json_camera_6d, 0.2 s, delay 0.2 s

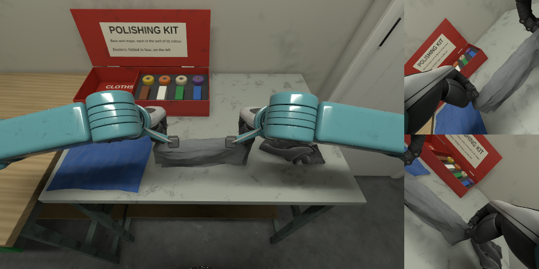R 111 16 511, 0 62 78, -6 -78 62, 0, tips 16 43 122, 19 58 125, 4 57 124. L -108 15 511, 0 62 78, -8 78 -62, 0, tips 12 -51 120, 21 -47 122, 5 -56 125. Base. Head 0 52. Camera 1354, 0 -62 -78
{"right": {"position": [0.111, 0.016, 0.511], "rotation": [-0.998, 0.047, -0.036, -0.060, -0.782, 0.620], "gripper": 0.000, "thumb": [0.016, 0.043, 0.122], "index": [0.019, 0.058, 0.125], "middle": [0.004, 0.057, 0.124]}, "left": {"position": [-0.108, 0.015, 0.511], "rotation": [0.997, 0.058, -0.049, -0.076, 0.781, -0.619], "gripper": 0.000, "thumb": [0.012, -0.051, 0.120], "index": [0.021, -0.047, 0.122], "middle": [0.005, -0.056, 0.125]}, "base": [0.000, 0.000, 0.000], "head": [-0.001, 0.901]}

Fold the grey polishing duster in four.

{"right": {"position": [0.111, 0.010, 0.545], "rotation": [-0.998, 0.047, -0.036, -0.059, -0.773, 0.632], "gripper": 0.000, "thumb": [0.019, 0.067, 0.110], "index": [0.020, 0.039, 0.116], "middle": [0.004, 0.048, 0.120]}, "left": {"position": [-0.107, 0.009, 0.546], "rotation": [0.997, 0.060, -0.047, -0.076, 0.775, -0.627], "gripper": 0.000, "thumb": [0.018, -0.069, 0.110], "index": [0.019, -0.035, 0.115], "middle": [0.005, -0.046, 0.120]}, "base": [0.000, 0.000, 0.000], "head": [-0.002, 0.901]}
